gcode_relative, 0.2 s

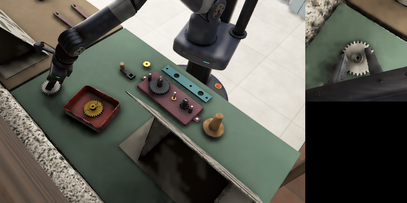R 692 -368 33, 32 -44 -84, -81 -59 0, 37. Base. Camera 1043 220 761, -53 -24 -81, -48 87 6

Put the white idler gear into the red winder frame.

G91 G1 X0.5 Y-0.3 Z-3.6
